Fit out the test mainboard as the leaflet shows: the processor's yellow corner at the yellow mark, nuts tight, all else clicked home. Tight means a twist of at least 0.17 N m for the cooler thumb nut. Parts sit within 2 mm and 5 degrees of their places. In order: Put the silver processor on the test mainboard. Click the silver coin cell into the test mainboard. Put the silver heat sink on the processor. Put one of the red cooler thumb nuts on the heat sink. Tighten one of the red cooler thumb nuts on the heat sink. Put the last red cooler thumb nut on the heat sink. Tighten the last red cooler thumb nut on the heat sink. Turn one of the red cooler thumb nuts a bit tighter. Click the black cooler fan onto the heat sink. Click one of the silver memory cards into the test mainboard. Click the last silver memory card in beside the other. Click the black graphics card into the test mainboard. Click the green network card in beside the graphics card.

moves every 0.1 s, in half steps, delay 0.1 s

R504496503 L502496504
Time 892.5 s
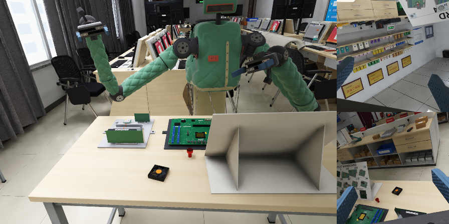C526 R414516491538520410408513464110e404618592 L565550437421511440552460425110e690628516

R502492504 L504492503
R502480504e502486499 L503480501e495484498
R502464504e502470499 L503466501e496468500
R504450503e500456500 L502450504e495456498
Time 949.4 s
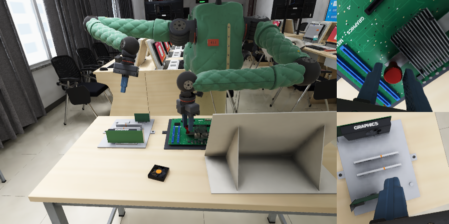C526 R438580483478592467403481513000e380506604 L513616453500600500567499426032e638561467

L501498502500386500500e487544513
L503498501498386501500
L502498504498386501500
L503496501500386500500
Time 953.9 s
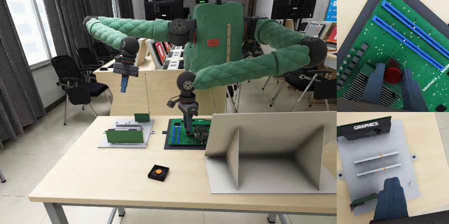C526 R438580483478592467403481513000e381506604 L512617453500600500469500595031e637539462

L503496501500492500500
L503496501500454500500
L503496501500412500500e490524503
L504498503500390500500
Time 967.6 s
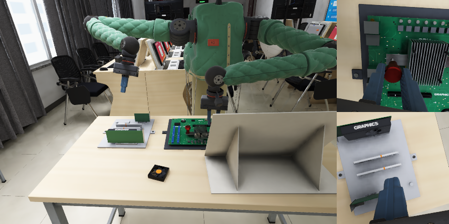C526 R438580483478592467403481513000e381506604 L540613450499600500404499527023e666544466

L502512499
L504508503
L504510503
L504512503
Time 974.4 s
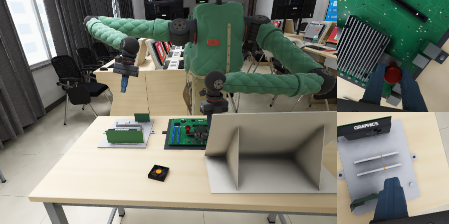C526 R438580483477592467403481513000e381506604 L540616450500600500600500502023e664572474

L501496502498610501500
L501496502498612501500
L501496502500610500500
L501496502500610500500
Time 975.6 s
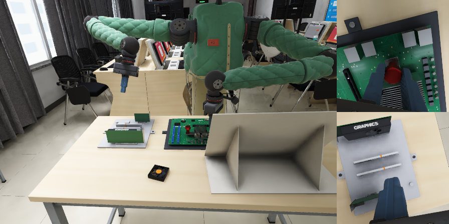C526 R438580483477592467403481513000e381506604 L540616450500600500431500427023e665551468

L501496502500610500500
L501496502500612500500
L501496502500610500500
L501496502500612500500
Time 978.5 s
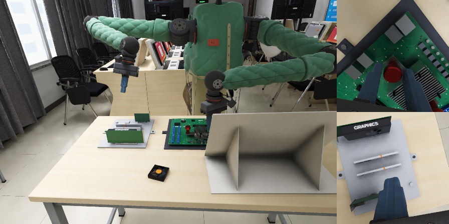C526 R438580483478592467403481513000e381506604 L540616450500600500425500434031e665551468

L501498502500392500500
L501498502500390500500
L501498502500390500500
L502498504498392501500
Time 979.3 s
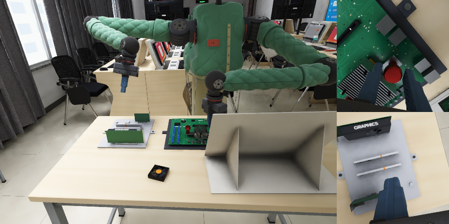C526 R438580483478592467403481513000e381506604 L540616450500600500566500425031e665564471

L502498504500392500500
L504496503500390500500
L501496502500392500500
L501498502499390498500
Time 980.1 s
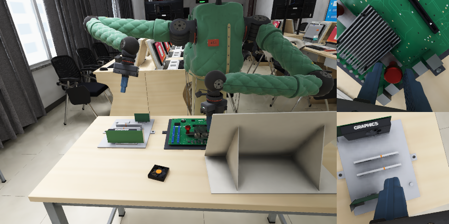C526 R438580483478592467403481513000e381506604 L541616450500600500576500565031e663580476

L502498504500412500500
L501498502499458498500
L501496502499488498500
hold
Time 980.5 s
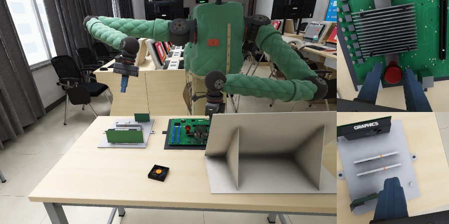C526 R438580483478592467403481513000e381506604 L540616450501600500545500589031e661585479

L501498502498500501469
hold
hold
L504496503
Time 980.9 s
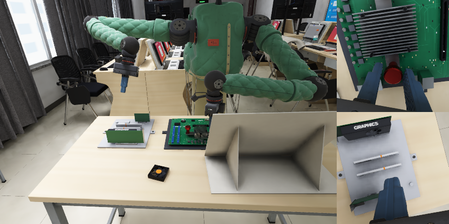C526 R438580483478592467403481513000e381506604 L540616450500600500545500590024e661585479

L503496501
hold
L503496501500524500500
L503496501500566500500
L503496501500596500500
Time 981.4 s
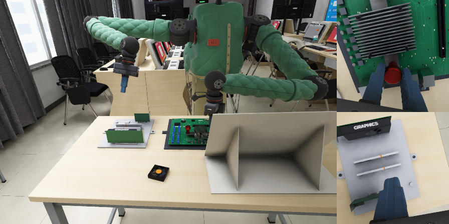C526 R438580483477592467403481513000e381506604 L540616450500600500561500579023e662582478

L503496501500610500500
L503496501500612500500
L503496501500612500500
L503496501500612500500
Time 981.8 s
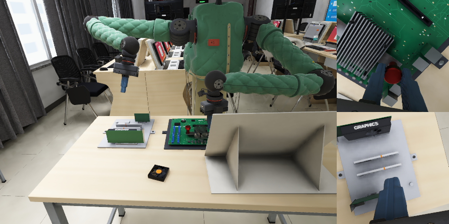C526 R438580483478592467403481513000e381506604 L540616450500600500599500512023e664573474

L503496501500610500500
L501496502500612500500
L500496500500610500500
L500496500500610500500
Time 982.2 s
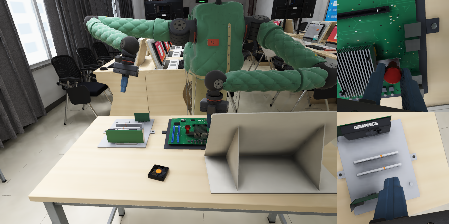C526 R438580483477592467403481513000e381506604 L541616450500600500579500438023e665565471

L500496500500608500500
L501496502498610501500
L501496502498610501500
L501496502500610500500
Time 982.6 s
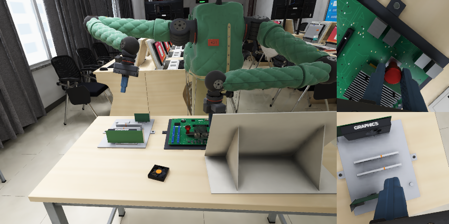C526 R438580483478592467403481513000e381506604 L541616450500600500511500401023e665558469

L501496502500608500500
L501496502500610500500
L501496502500610500500
L501496502500608500500
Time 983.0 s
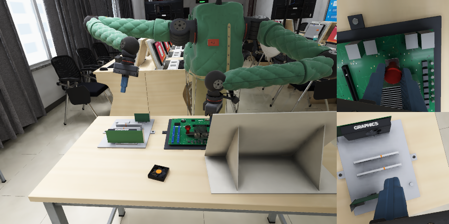C526 R438580483478592467403481513000e381506604 L541616450500600500438500421023e665552468

L501496502500610500500
L501496502500608500500
L501496502500610500500
L501496502500612500500
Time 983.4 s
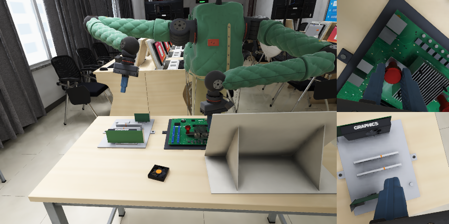C526 R438580483478592467403481513000e381506604 L540616450500600500401500489023e665547467

L501496502500608500500
L502496504500610500500
L502496504500610500500
L502496504500612500500
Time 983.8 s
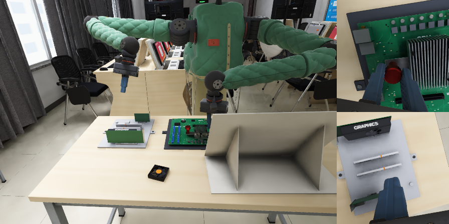C526 R438580483478592467403481513000e381506604 L540616450500600500421500562023e665542466

L502496504500610500500
L502494504500586500500
L501494502500544500500
hold
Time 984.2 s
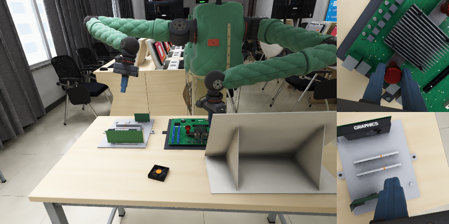C526 R438580483478592467403481513000e381506604 L540616450500600500469500595023e664539465

hold
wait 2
L503494501500500500510
L503494501500500500508
hold
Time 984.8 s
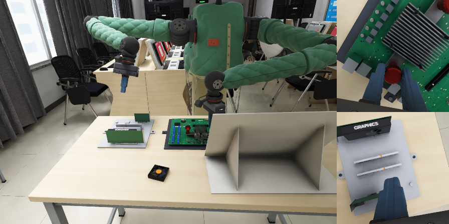C526 R438580483478592467403481513000e381506604 L540616450500600500469500595033e664539465

L502498504
L502498504500476500500
L503498501500434500500
L503498501500404500500
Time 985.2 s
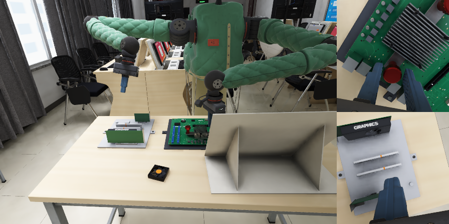C526 R438580483478592467403481513000e381506604 L540616450500600500459500591031e664540466

L501498502500390500500
L502498504500392500500
L504498503500390500500
L503496501498390501500
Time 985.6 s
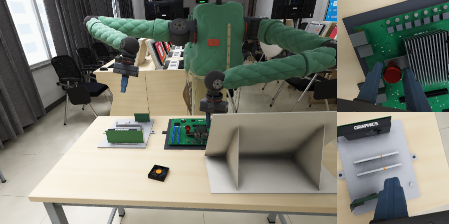C526 R438580483478592467403481513000e381506604 L540616450501600500407500537031e665545466

L501496502498388501500
L502498504500390500500
L501498502500390500500
L501498502500390500500
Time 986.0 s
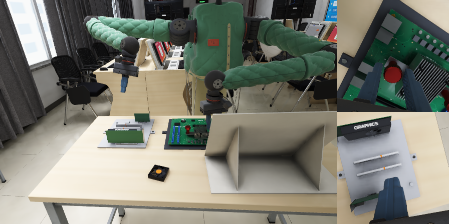C526 R438580483478592467403481513000e381506604 L541616450500600500408500460031e665549467

L501498502500390500500
L503496501498392501500
L502498504498390501500
L502498504500392500500
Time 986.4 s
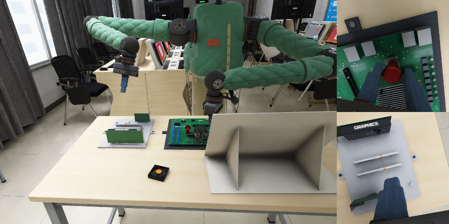C526 R438580483478592467403481513000e381506604 L541616450500600500463500407031e666555469

L501496502500390500500
L501498502500390500500
L501496502498390501500
L501498502498392501500
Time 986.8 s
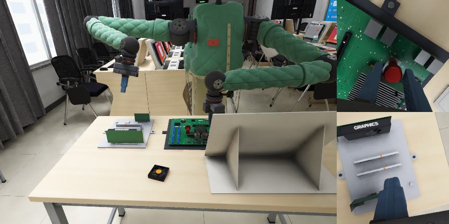C526 R438580483478592467403481513000e381506604 L540616450500600500540500409031e665561470

L503496501500390500500
L504498503500392500500
L502498504500390500500
L501498502500390500500
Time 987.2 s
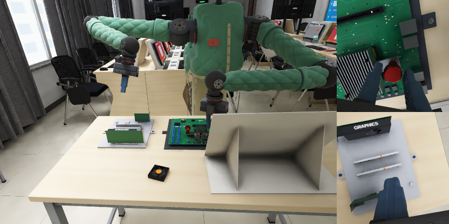C526 R438580483478592467403481513000e381506604 L541616450500600500593500464031e665568472

L501498502500390500500
L503498501500388500500
L504498503499392498500
L501496502499390498500
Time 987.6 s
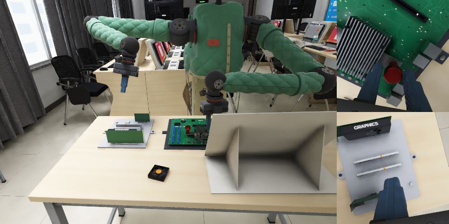C526 R438580483478592467403481513000e381506604 L541616450500600500591500540031e664576475

L501498502500390500500
L501498502500412500500
L503498501500454500500
L501496502
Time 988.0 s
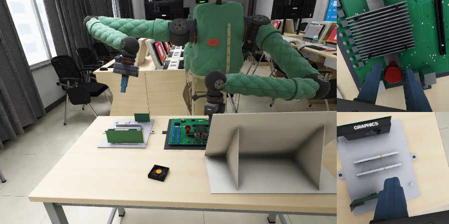C526 R438580483478592467403481513000e381506604 L540616450500600500546500589031e662583478

hold
L502496504500500500469
hold
hold
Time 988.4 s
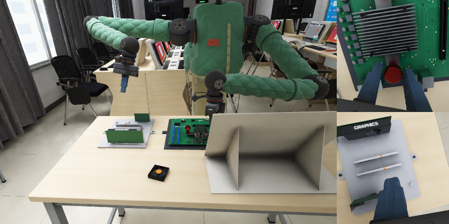C526 R438580483478592467403481513000e381506604 L540616450500600500545500590031e662583478

hold
hold
hold
L501496502498524501500
L501496502498566501500
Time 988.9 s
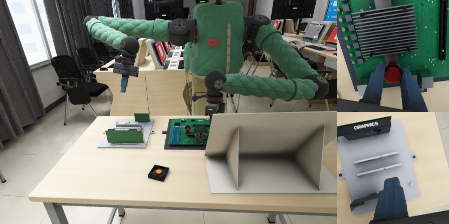C526 R438580483478592467403481513000e381506604 L540616450500600500546500589023e662583478

L501496502500598500500
L501496502500608500500
L501496502498608501500
L501496502500610500500
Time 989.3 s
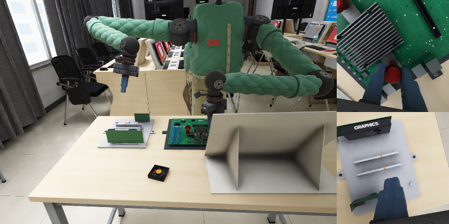C526 R438580483477592467403481513000e381506604 L540616450500600500591500541023e664574474

L501496502500610500500
L501496502498610501500
L501496502500608500500
L501496502500612500500
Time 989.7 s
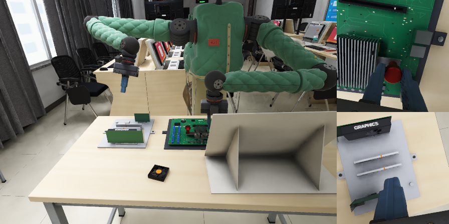C526 R438580483478592467403481513000e381506604 L541616450500600500594500465023e665566471

L501496502500612500500
L501496502500610500500
L501496502500608500500
L501496502500612500500
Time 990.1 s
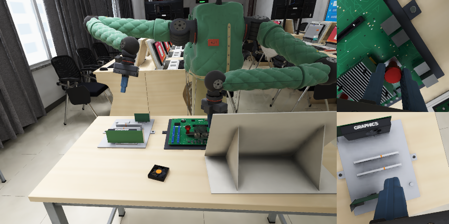C526 R438580483478592467403481513000e381506604 L541616450500600500540500408023e665559469

L501496502500608500500
L501496502500610500500
L501496502500610500500
L501496502500608500500
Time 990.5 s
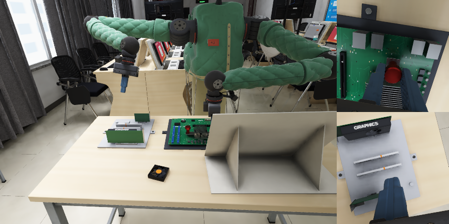C526 R438580483477592467403481513000e381506604 L541616450500600500464500407023e665553468

L501496502500612500500
L501496502500612500500
L501496502502610499500
L501496502502608499500
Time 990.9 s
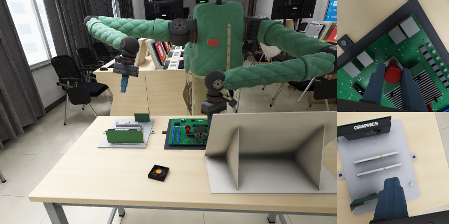C526 R438580483478592467403481513000e381506604 L540616450500600500408500460023e665547467

L501496502500610500500
L501496502500610500500
L501496502500610500500
L501496502500610500500
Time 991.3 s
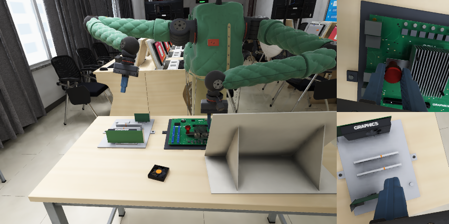C526 R438580483478592467403481513000e381506604 L540616450500600500407500536023e665543466

L501496502500610500500
L501496502500612500500
L501496502500588500500
L501496502500546500500
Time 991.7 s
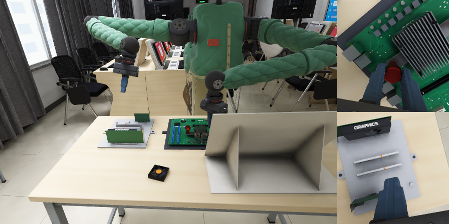C526 R438580483478592467403481513000e381506604 L540616450500600500459500591023e664539465

hold
hold
L501496502500498500510
L501496502500498500508
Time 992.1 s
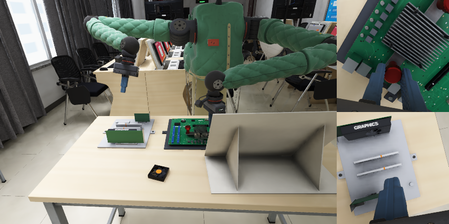C526 R438580483478592467403481513000e381506604 L540616450500600500470500595023e664539465

hold
L503496501
L503496501500492500500
L503496501500456500500
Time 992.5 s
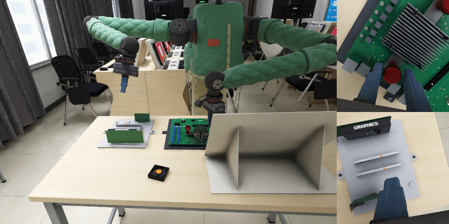C526 R438580483478592467403481513000e381506604 L540616450500600500469500595031e664539465

L504498503500416500500
L504498503499394498500
L501498502500392500500
L501496502498390501500
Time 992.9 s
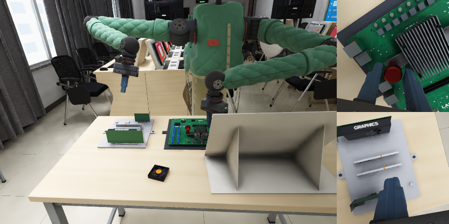C526 R438580483478592467403481513000e381506604 L540616450500600500421500561031e664542466

L503498501498392501500
L503496501500392500500
L502498504500390500500
L502498504500390500500
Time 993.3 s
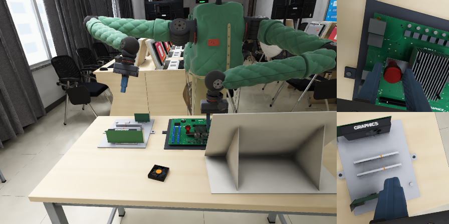C526 R438580483478592467403481513000e381506604 L540616450500600500401500488031e665547467

L501496502500390500500
L501496502500390500500
L502498504500388500500
L501498502498392501500
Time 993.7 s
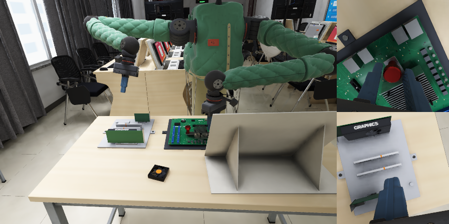C526 R438580483478592467403481513000e381506604 L540616450500600500439501421031e665552468

L503498501498392501500
L503498501500390500500
L501496502500392500500
L500498504500388500500
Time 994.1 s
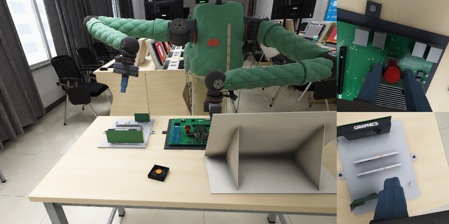C526 R438580483478592467403481513000e381506604 L541616450500600500512500401031e665558469

L502496504500390500500
L503498501500390500500
L503498501500390500500
L501498502499388498500
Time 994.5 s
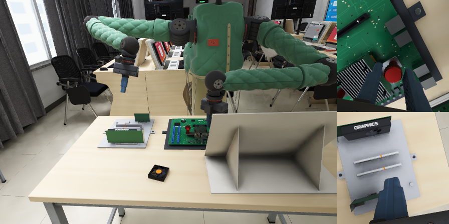C526 R438580483478592467403481513000e381506604 L540616450500600500579500438031e665565471

L501498502499392498500e486544512
L501496502500392500500
L504498503498390501500
L502496504498390501500
